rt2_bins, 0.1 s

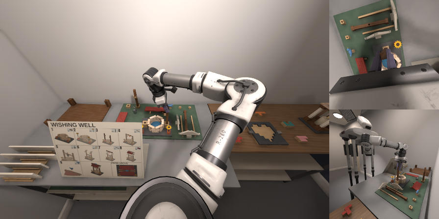R 721 0 185, -1 -34 -94, -100 0 0, 14. Base. Camera 252 2 641, 72 2 -70, 3 -100 0

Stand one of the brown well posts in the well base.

0 128 128 126 128 128 128 255 128 128 128
